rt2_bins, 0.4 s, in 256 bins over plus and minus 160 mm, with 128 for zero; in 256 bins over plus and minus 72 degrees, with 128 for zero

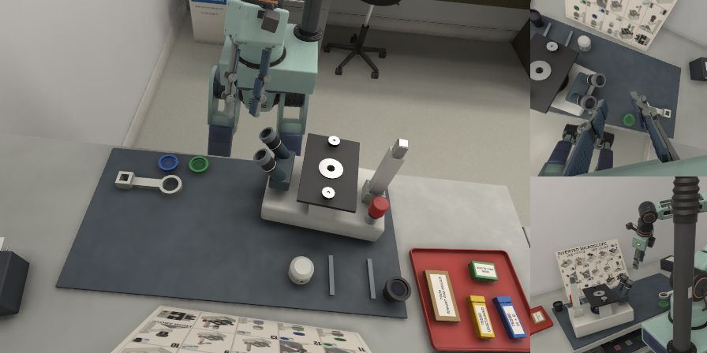R 370 -5 283, 46 -9 -88, 47 -82 33, 46. Base. Camera 862 56 767, -56 -1 -83, -9 99 5

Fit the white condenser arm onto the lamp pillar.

0 137 75 108 149 141 74 171 128 128 128
